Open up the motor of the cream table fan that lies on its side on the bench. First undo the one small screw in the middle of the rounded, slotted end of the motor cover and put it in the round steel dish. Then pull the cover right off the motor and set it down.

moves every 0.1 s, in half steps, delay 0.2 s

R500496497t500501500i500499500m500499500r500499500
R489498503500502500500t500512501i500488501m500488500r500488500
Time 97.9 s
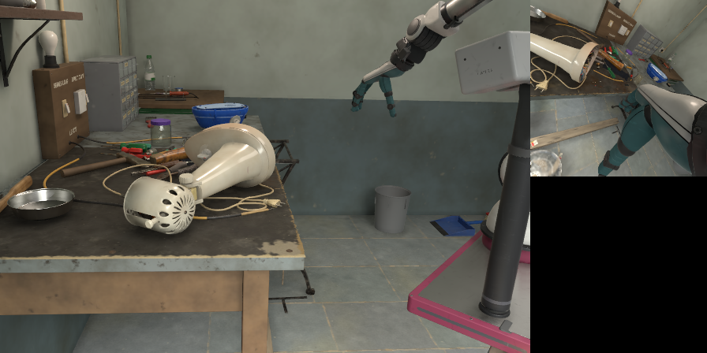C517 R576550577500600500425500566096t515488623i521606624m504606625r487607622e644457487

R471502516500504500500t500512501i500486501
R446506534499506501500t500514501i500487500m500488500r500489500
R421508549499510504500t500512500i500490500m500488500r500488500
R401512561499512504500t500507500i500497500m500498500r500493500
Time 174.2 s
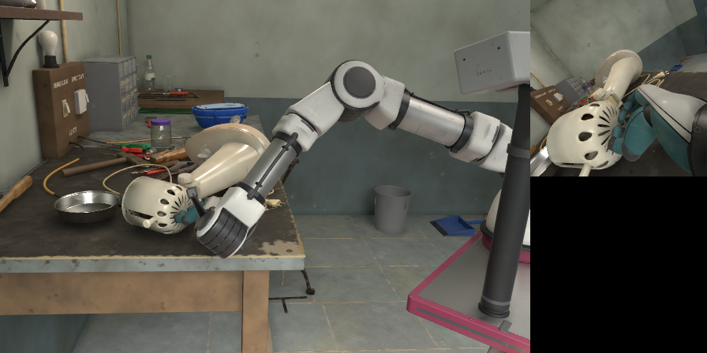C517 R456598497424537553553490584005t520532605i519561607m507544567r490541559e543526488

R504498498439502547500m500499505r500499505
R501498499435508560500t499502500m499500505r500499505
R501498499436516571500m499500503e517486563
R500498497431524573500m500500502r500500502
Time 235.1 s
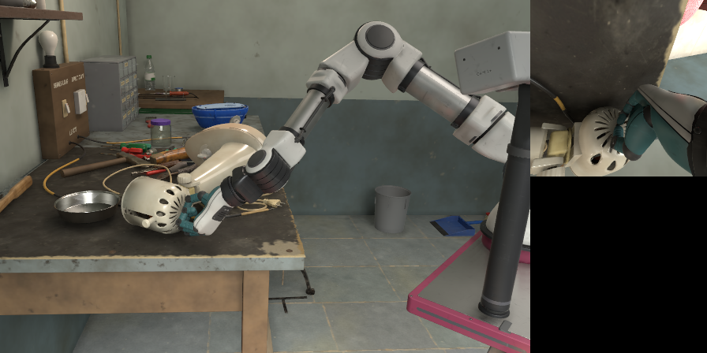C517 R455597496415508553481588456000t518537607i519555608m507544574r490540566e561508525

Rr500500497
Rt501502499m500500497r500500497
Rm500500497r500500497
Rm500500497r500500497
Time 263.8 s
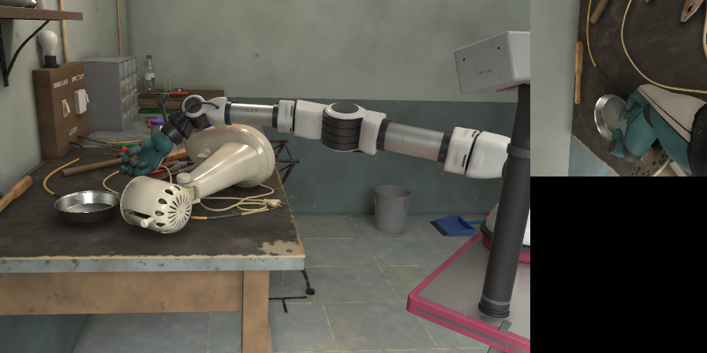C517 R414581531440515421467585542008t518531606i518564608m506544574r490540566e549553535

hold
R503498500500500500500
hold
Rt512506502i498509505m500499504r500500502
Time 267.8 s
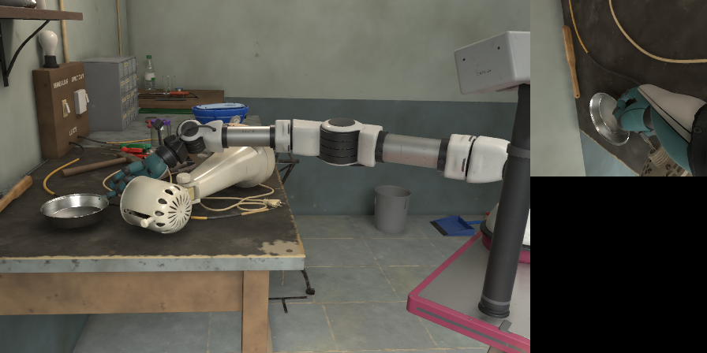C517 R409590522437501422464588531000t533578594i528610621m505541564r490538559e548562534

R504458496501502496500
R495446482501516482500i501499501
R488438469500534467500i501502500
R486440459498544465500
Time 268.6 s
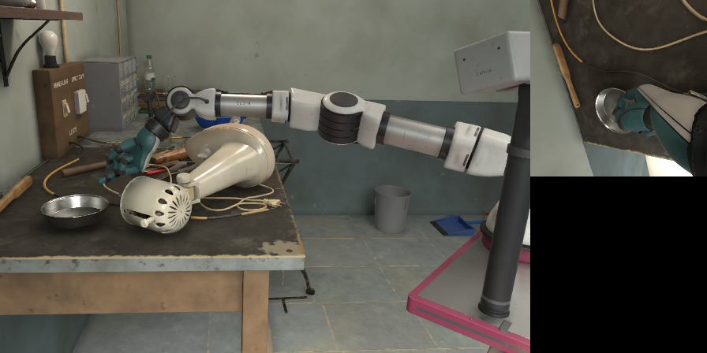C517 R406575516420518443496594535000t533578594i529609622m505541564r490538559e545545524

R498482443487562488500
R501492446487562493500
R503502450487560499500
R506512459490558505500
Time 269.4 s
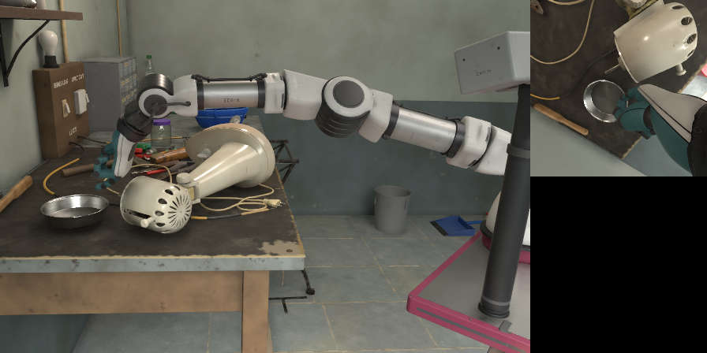C517 R404572498404524516525597507000t533578594i529610621m505541564r490538559e540536494

R510524490502536516500
R507512496502522510500
hold
R504498501501502501500
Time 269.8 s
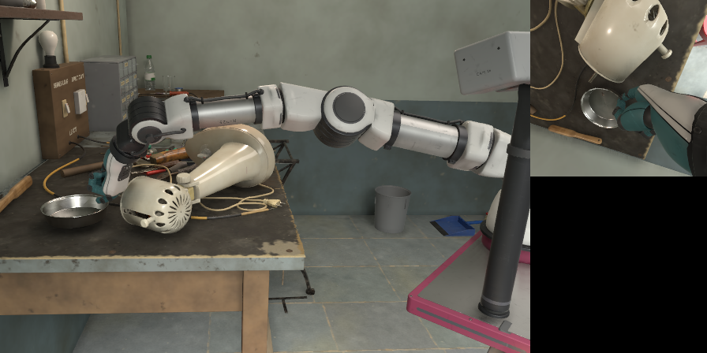C517 R406578496412515544516599498000t533578594i529610621m505541564r490538559e539540485

hold
hold
hold
hold
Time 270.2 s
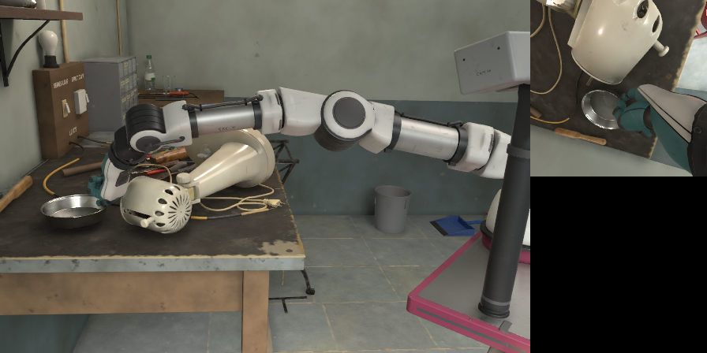C517 R406578496413513548514599499000t533578594i529610621m505541564r490538559e539540484

R503496503
hold
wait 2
R510502507492516506500
R516508515483532515500
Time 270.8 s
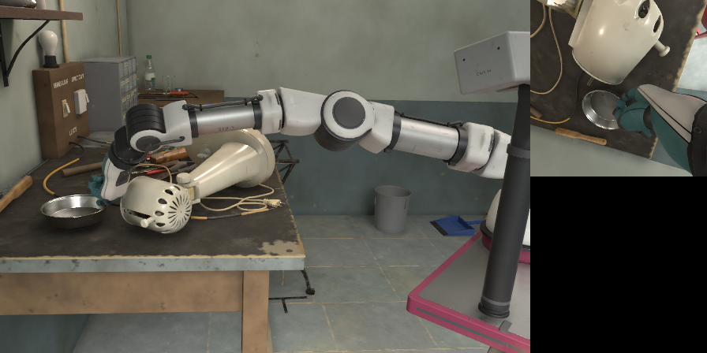C517 R406578497413513548514599499000t533578594i529610621m505541564r490538559e539540484

R516514515479538519500
R513516512481536520500
R507520507491524516500
R503522503499512510500
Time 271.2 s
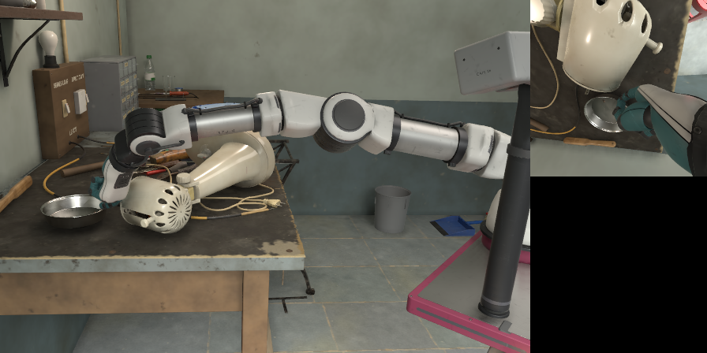C517 R408580500422511562504599487000t533578594i529610621m505541564r490538559e538542483

R499516501504504507500
R497510500506502508500
R496502502507502510500
R493500502510502510500
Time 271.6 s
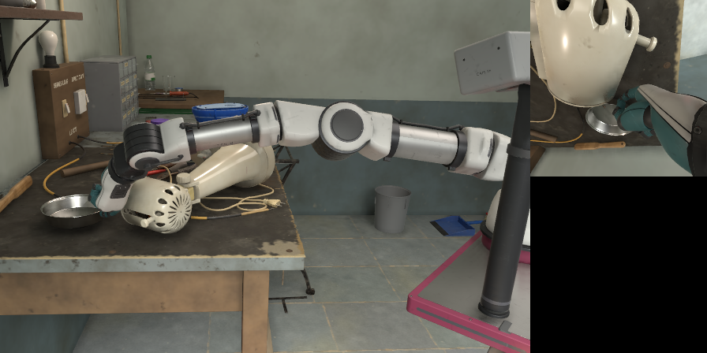C517 R408585501429506571493599485000t533578594i529610621m505541564r490538559e538546481

R490500505513500512500
R489502506513500515500
R486498509515496517500
R483500509513492515500i499499501
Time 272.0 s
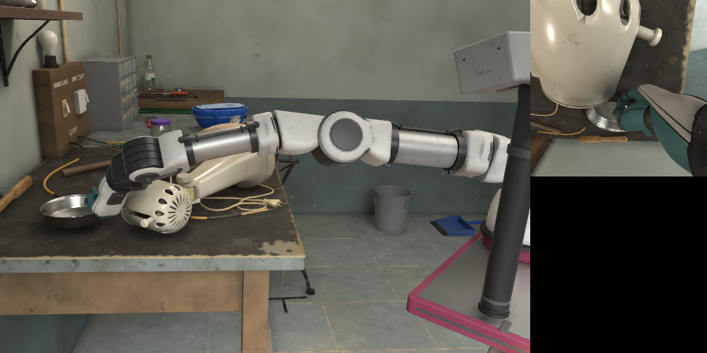C517 R407586501430497571487599491000t533578594i529611621m505541564r490538559e537549479

R479498516510488512500
R477500519507486507500i499498501
R475496521503480503500
R474496522500476500500
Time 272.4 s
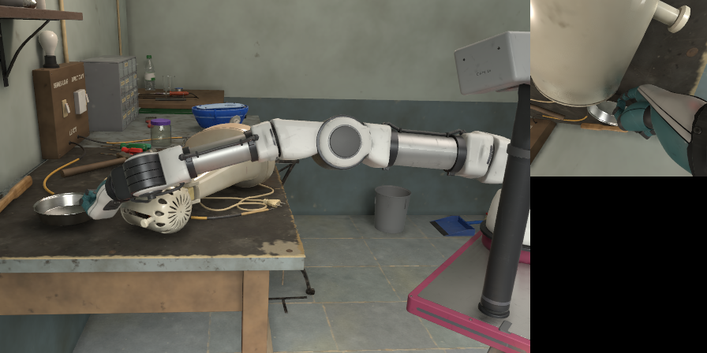C517 R403586503428484567477597498000t533578594i529611621m505541564r490538559e537551480

R475492526500474497500i500498501
R475496523501470496500
R478492523501470499500
R482494519501472499500
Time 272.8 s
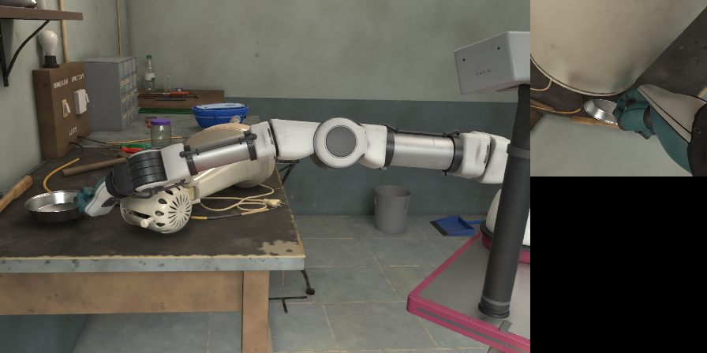C517 R396587507418484555478597495000t533578594i529610621m505541564r490538559e537552486

R486494515501476499500
R492494509503482500500
R503490500504486496500
R510488493507488490500
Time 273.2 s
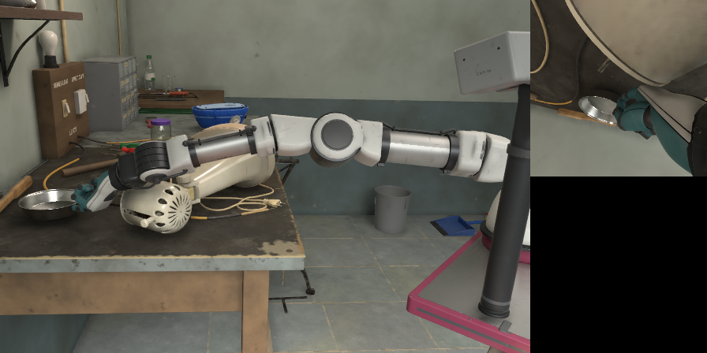C517 R392586510409485538481598492000t533578594i529610622m505541564r490538559e537553494

R511488494504492493500
R507496496
Ri500501499
hold
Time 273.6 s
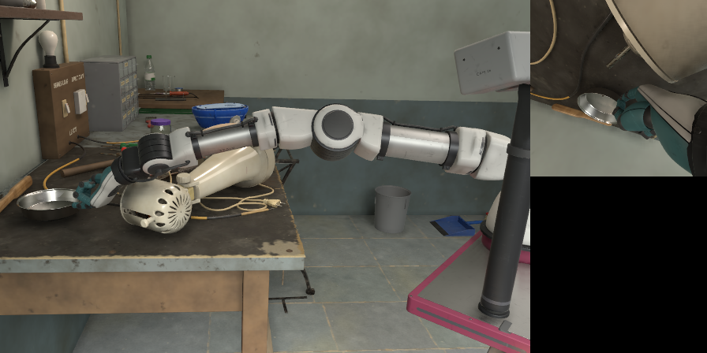C517 R392585510405489530486599494000t533578594i529609622m505541564r490538559e538549498

hold
hold
R503496497
hold
hold
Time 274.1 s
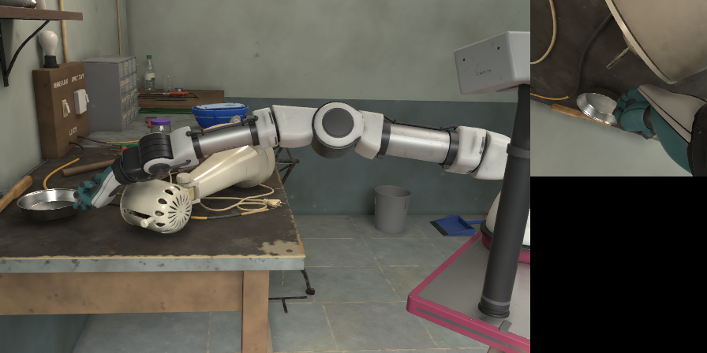C517 R392585510405489529486599494000t533578594i529610621m505541564r490538559e538548498

hold
R508484488518480487500
R515468478536458473500
R522450477544444468500
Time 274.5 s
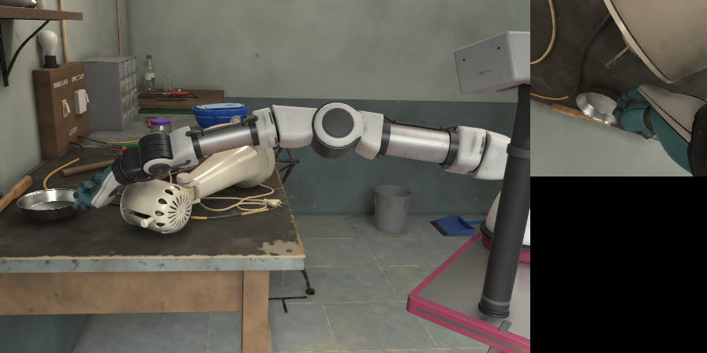C517 R392585509405489528487599495000t533578594i529610621m505541564r490538559e538547499

R526448475547436467500
R532446478551432469500
R539446482556426470500
R549450486559422473500
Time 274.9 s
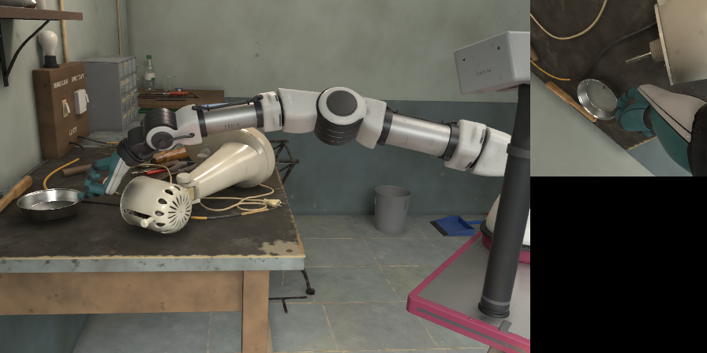C517 R396577503401509487505596526000t533578594i529610621m505541564r490538559e541539508

R556458495559422476500
R564464502557420480500
R572466511560418483500
R577474520559422487500e538446553
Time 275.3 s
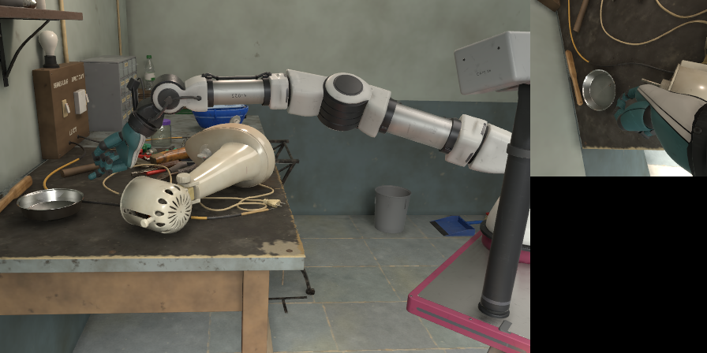C517 R406570499420536452499579561000t533578594i529610621m505541564r490538559e544534513

R580478526558424491500
R580488532558428494500
R578494537558430497500
R572498537555434500500
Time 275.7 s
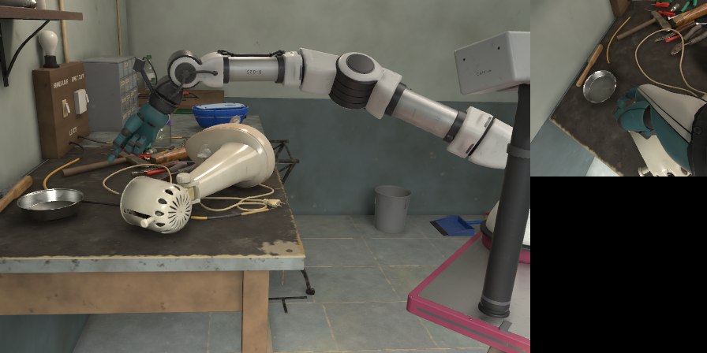C517 R423566503458567439463549579000t533578594i529610621m505541564r490538559e552523524

R568502542555438500500
R558508538551444501500
R549512535551448501500
R538516530547454503500
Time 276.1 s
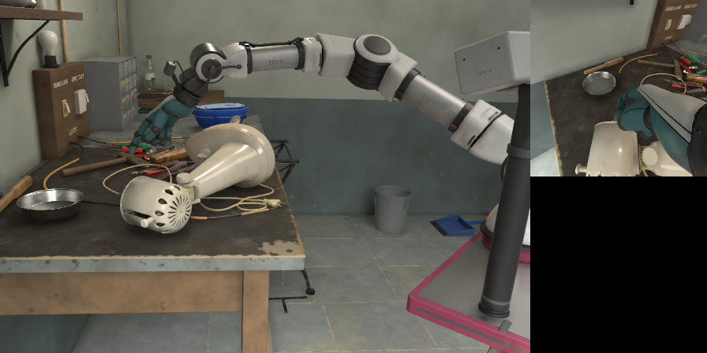C517 R439567512484589458428519567000t533578594i529610621m505541564r490538559e563514536

R529518527545458504500
R519520521541464503500
R512518514534470502500
R504510507521482501500
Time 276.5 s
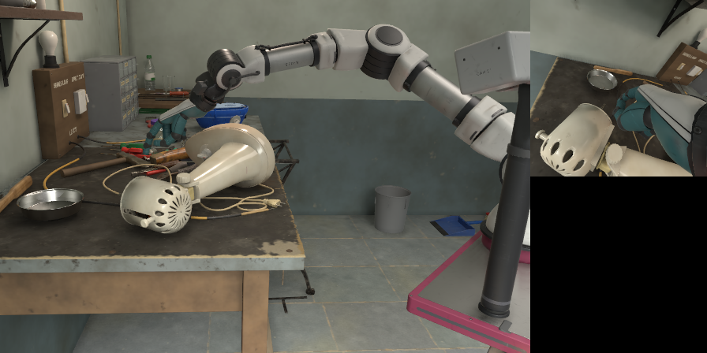C517 R447571520491599487408497540000t533578594i529610621m505541564r490538559e570508541

R503502503
hold
R501496499500500500500
hold
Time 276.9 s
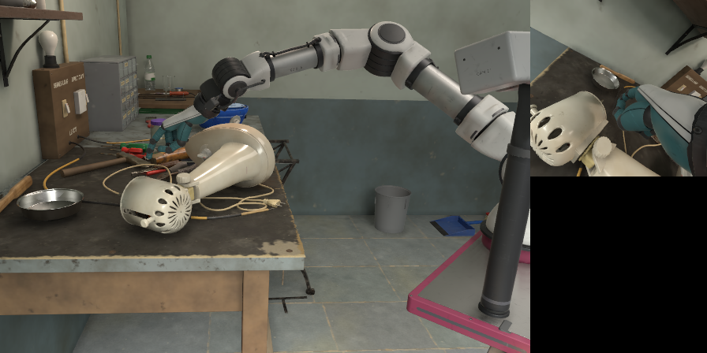C517 R448574523491600502404491526000t533578594i529610621m505541564r490538559e572507542

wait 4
R500498497
hold
hold
hold
Rt499498502i499500500
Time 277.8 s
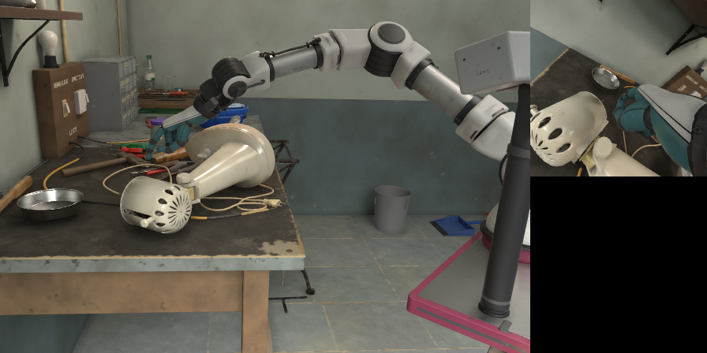C517 R448574523491600502404491526000t533578594i529610621m505541564r490538559e571507542

Rt499486514i496499501m500500502
Rt494458529i493494503m501501505r500501502
Rt490435529i492497503m501500506r500501504
Rt487433515i492496502m501502507r500501505
Rt488454502i493497501m500502505r500501505
Rt492475497i496499500m500502504r500502504
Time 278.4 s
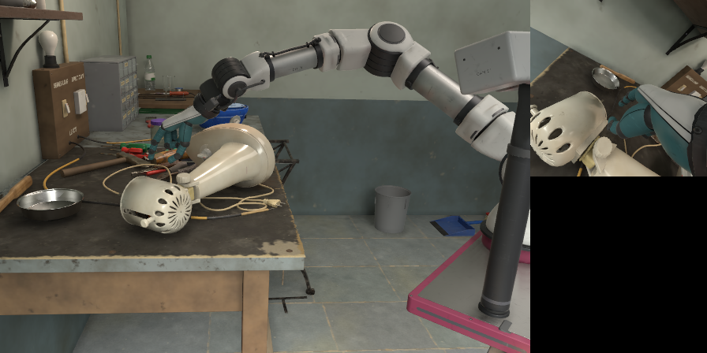C517 R448574523491600502404491526031t526528626i521606624m506541569r490538562e571507542

Rt496487497
Rt498492498m500501501
Ri500501500
hold
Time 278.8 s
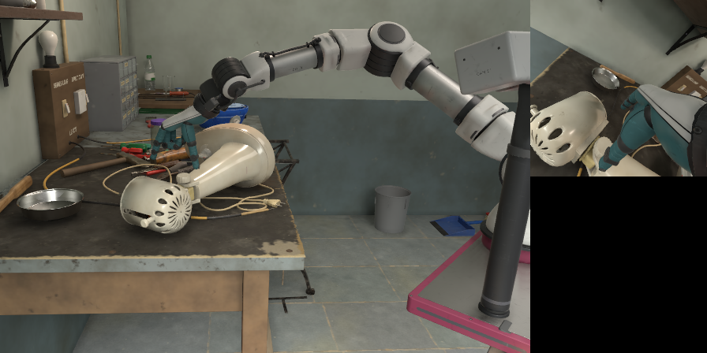C517 R448574523491600502404491526067t516492624i515605624m506543574r490540566e571507542

hold
R501504501484498502500i500499500
R502510504469496504500
R503514511458496504500
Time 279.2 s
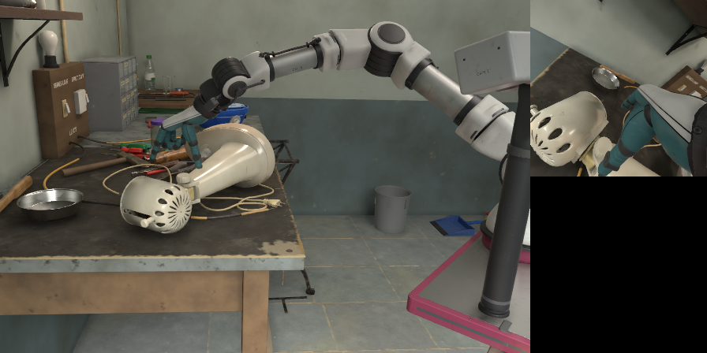C517 R448574523491600501404491525072t515488623i515606624m506544574r490540566e572508543

R503514508453494506500
R503518511451494506500
R503520508455496504500
R503520506466498504500
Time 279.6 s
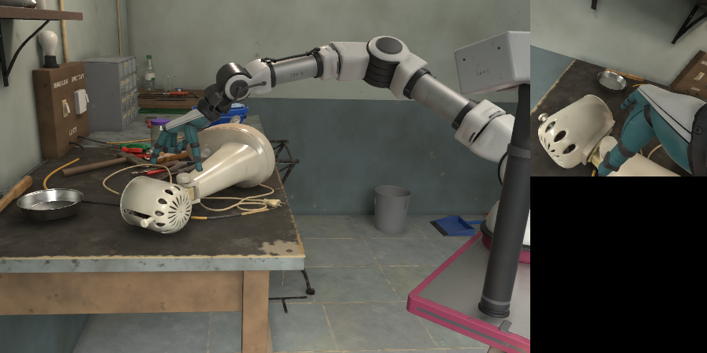C517 R448577523489596475403495524072t515488623i515605624m506544574r490540566e574517553

R501518501482498502500
R501520499492498500500
R500522497
R501514499
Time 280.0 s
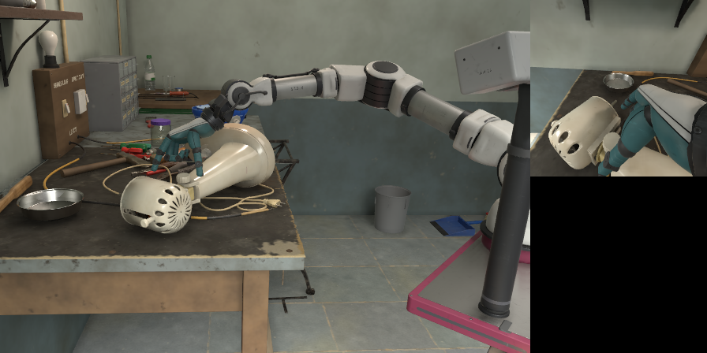C517 R448582524488587452403499523072t515488623i515605624m506544574r490540566e576532563

hold
hold
hold
hold
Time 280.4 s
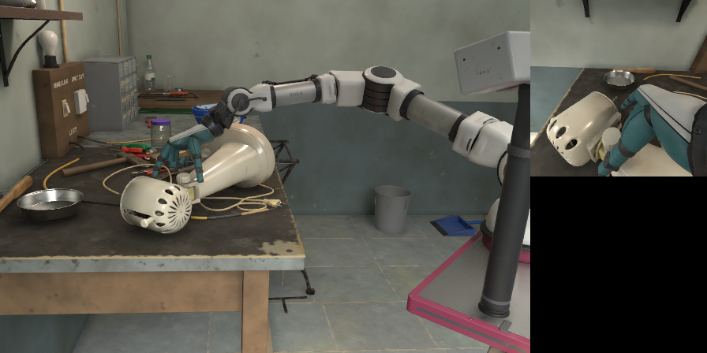C517 R449584524488586451403499522072t515488623i515605624m506544574r490540566e576534563

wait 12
R501506496
R501514496t500501500
R500516497
R500512500i500499501
R501506499
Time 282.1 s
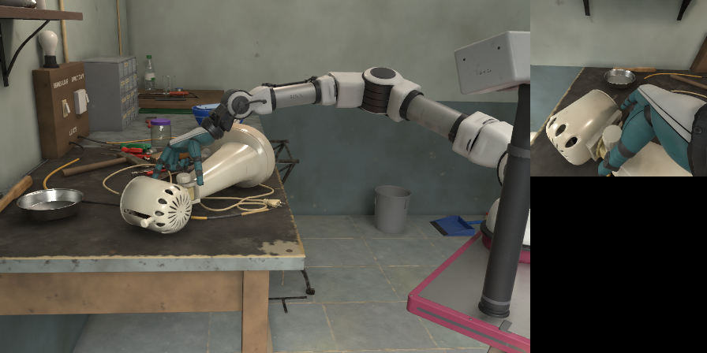C517 R449587524488586451403499522071t515489623i515605624m506544574r490540566e576534563

R501502499500498500500t500505502i500495502
R500498497500496500500t500506501
R499498499500494500500
Rt499506501i500497500
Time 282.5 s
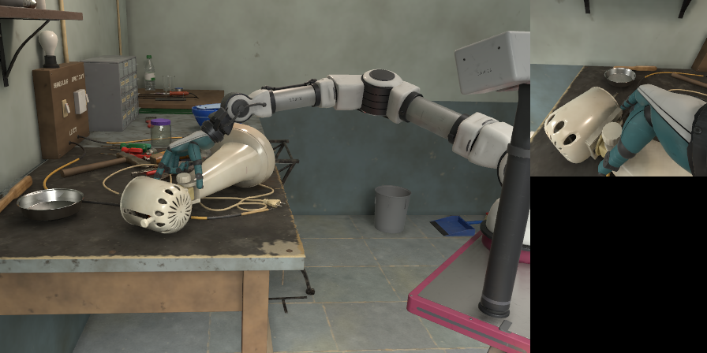C517 R449588524489586451402500522069t516490624i515602625m506544574r490540566e575536564

hold
Rt497506502i500497501
Rt497507502i500497501
Rt496507502i500496501
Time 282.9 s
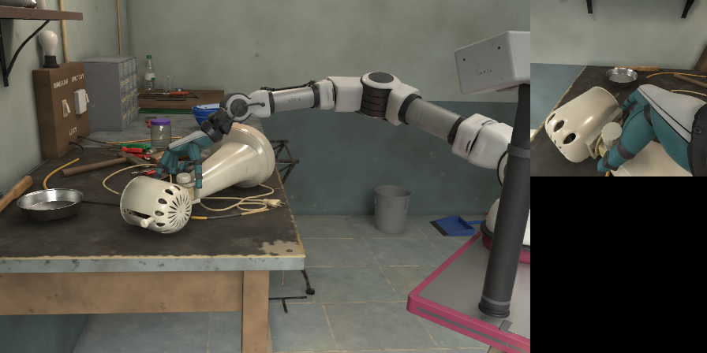C517 R448588524490586451402500520067t517491624i515601625m506544574r490540566e575537564

Rt496508502
Rt497507501i500496501
R503498497t498512502i500490502m500500499r500500498
R504498496501498501500t499520503i501481503m500500497r500500497
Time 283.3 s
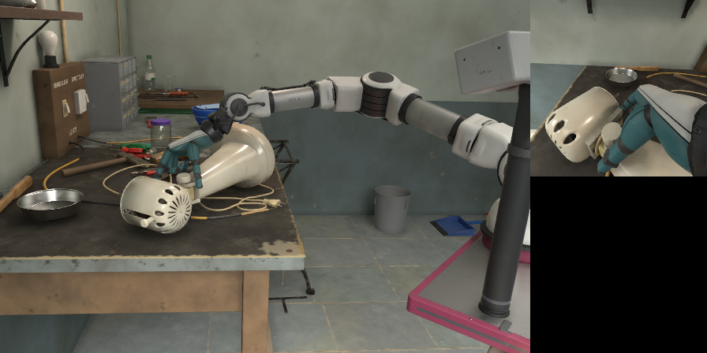C517 R449588524490586451402500520067t517490624i515601625m506544574r490540566e575537564

R504496496501496501500t499530503i502469503r500500497
R504498496500494503500i502470502m500500497r500500497
R505500494500494503500t496536499i504457499m500500497r500500497
R507500493500494500500t494534498i505455498m500500497r500500497
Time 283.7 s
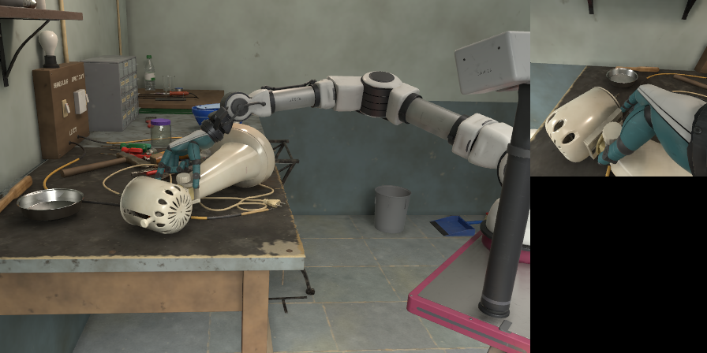C517 R449588524490587451402499519055t521501626i513598626m506544572r490541563e575537564

R507500493500492500500t492532497i504462496m500500497r500500497
R505500491500490500500t491528497m500500497r500501497
R507500490500490500500t490528497i506461496m500500497r500501497
R503500491500490500500t496530495i504476495m500500497r500501497
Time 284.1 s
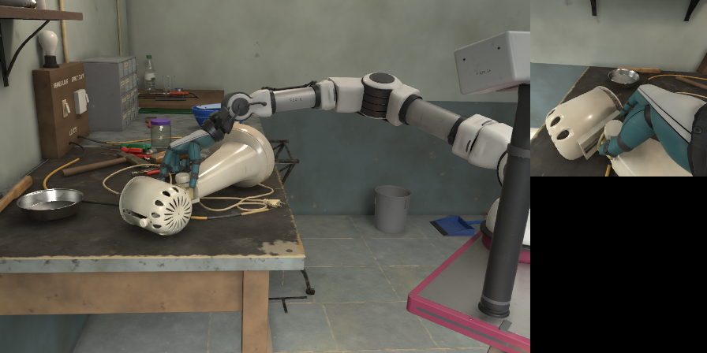C517 R450588524490587451401498516041t523510627i512588627m506544568r490541559e576538565

R500502497500492500500t494485497i499529498m500501505r500499506
Rt493480496i499535497m500500507r500499506
Rt490477495i499538495m500500505r500499506
Rt493484495i500535494m500500504r500500504
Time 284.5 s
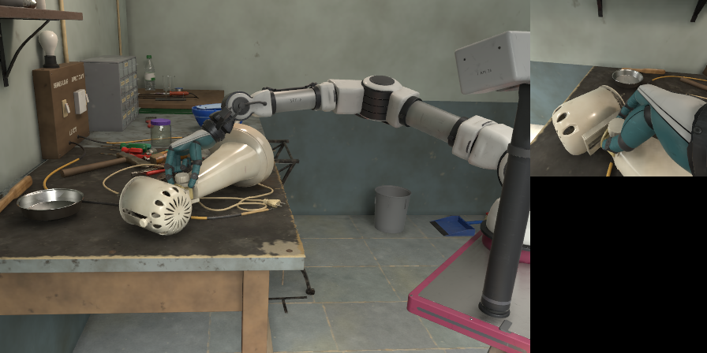C517 R451588523492587451401498512037t518508625i515574626m506544570r490540562e576540566

R495498490t499497499i502531494
Rt502505502i503523495
Rt503507503i503509498
Rt502505502i500490504
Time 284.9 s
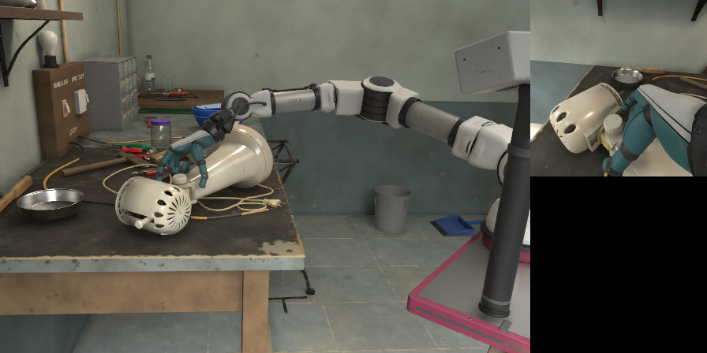C517 R450588523493587450401498511066t513497623i515610620m506544574r490540566e576540565

R497498500i499482506
R493498504500500503500i499484504
R490500505i500485503
R489500503500500503500t500502500i500485502
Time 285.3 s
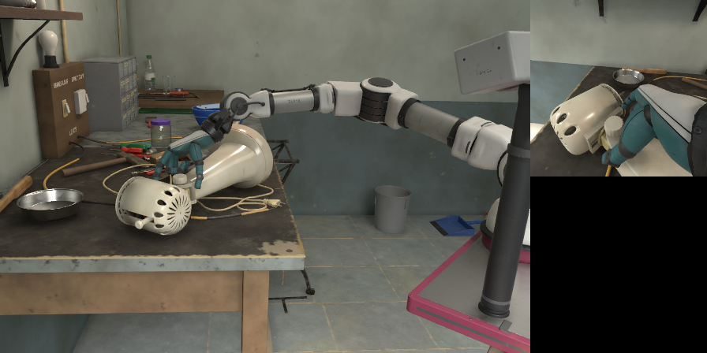C517 R449588523492586450401497511058t515500624i515602623m506544574r490540566e575541565

R487500502t499505500i500486502
R487500502500500503500t499509501i500487502
R486500500t498511501i500489501
R487502499501500501500t496513501
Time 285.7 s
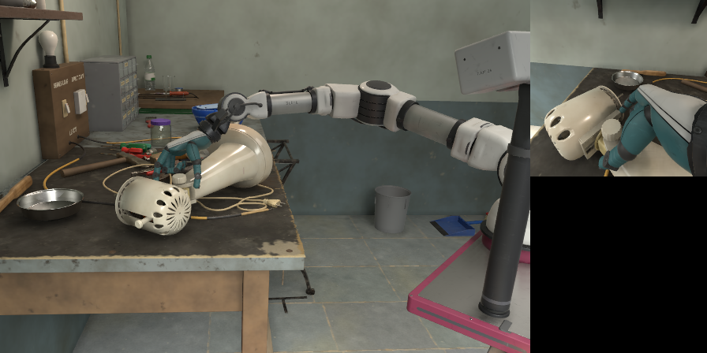C517 R447588524491586450401496511059t518494624i515591625m506544574r490540566e574543564

R489504498t495515501i499497500
R489504498502500504500t495517501i500501500
Rt494518501i500505500
Rt494519501i500507500
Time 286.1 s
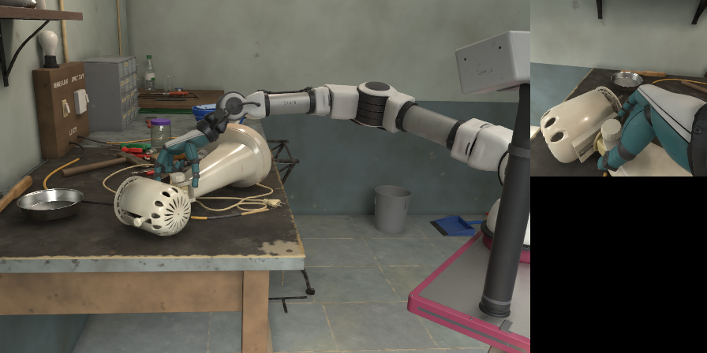C517 R446588524491586450401496511056t518494623i515584626m506544574r490540566e573543564

Rt493518500
Rt493518500
Rt493518500
Rt493517500
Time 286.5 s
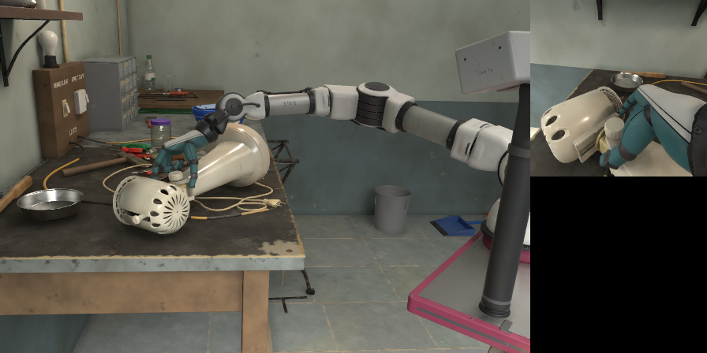C517 R446588524490586451401495511054t517499624i515591626m506544574r490540566e573543564

hold
R497504500t492511502i500507500
R501498499500502500500t492509502
R507490498501502499500t492509502
R505476494513500498500t493508502i500503499
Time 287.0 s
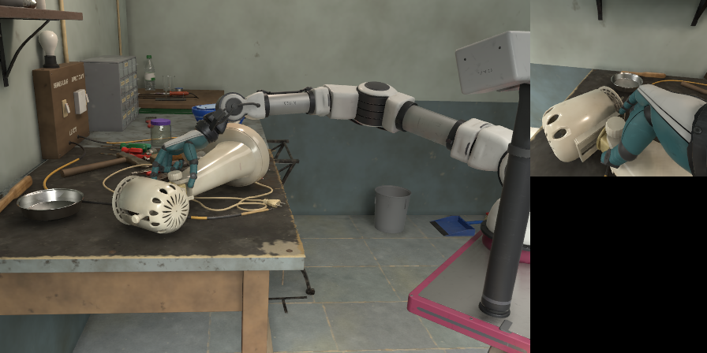C517 R446588524490586451401495511057t516498624i515596626m506544574r490540566e573543564

R501468490524496498500t495504501i500503499
R497468483541494497500t497502500
R495474485557492498500t499500500i500503500
R494480480566492499500t499499500
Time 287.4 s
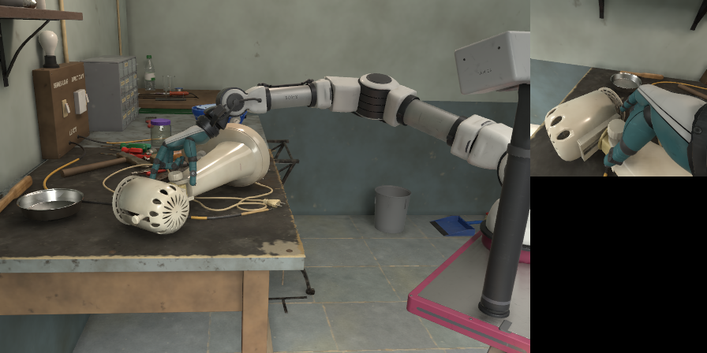C517 R447585523491590458401495511057t510500626i515600625m506544574r490540566e573537562

R495488476571494498500t503493499
R496494475572496499500t505492499
R498498479568496501500t504493499
R498504482561496502500
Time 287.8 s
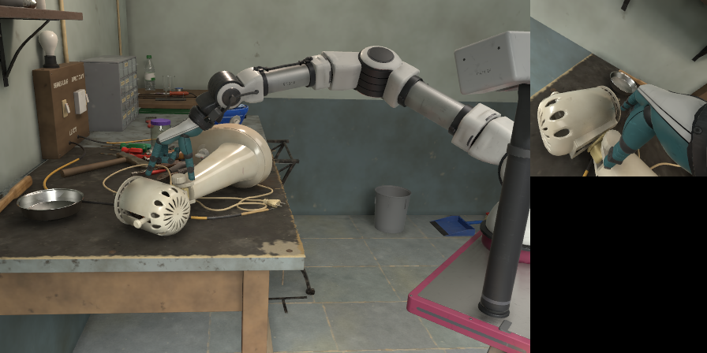C517 R445582520493600506400493503062t512496625i515601625m506544574r490540566e567515543

R498510487548500501500i500502499
R500512492534500502500
R501512493521500501500t500499500
R503512497510500501500
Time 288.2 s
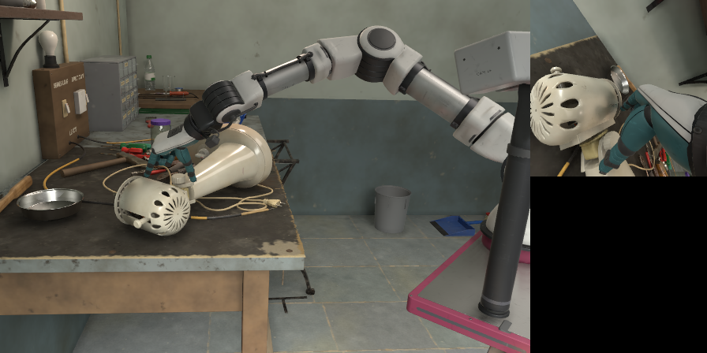C517 R445583519491591541400491498067t515491624i515601625m506544574r490540566e563510532

R501510496i501505499
R501508499i503505499
Ri504505499
Ri505505499
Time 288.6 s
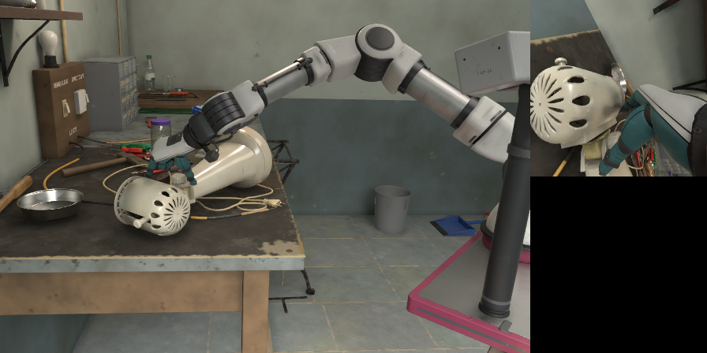C517 R445585519490586550401490497067t515490624i512600625m506544574r490540566e562509529

Ri506504499
R500504497t500502501i506502500
R501502496499498501500i507502500
R505500494499496504500t500503501i504501501
R505502494499494499500t500506502i502496502m500500499r500500499
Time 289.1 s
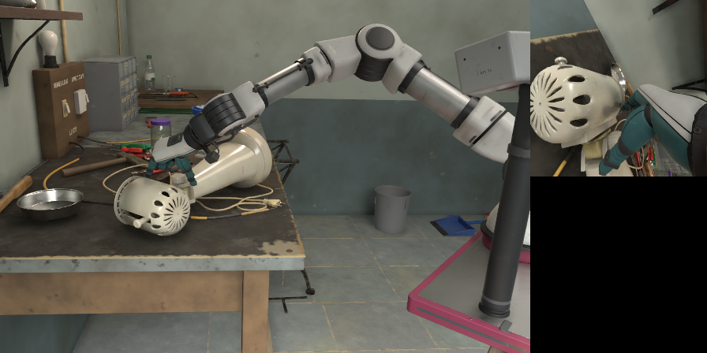C517 R445585519489586550401489497068t515490624i513602625m506544574r490540566e562509529

R503504494500494494500t500511502i501490502m500500497r500500497
R503506494498496493500t500501500i502498501m500500501r500500501
R504506496500496494500t499498499i503497501r500500501
R506502497497494497500t499501500i502496501m500500501r500500501
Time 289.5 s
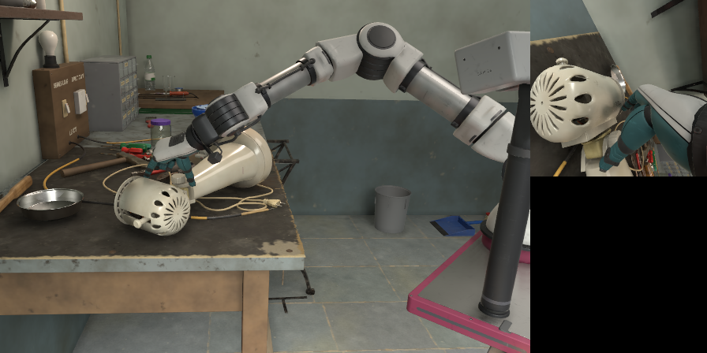C517 R445585519487586550401488495060t516496625i513598625m506544572r490540564e562509530

R508500494496492499500t499509502i502488502m500500497r500500497
R511500491494490497500t500521503i503478503
R514500488494488497500t500525502i504472503m500500497r500500497
R514500488494486500500t500536499i506461500m500500497r500500497
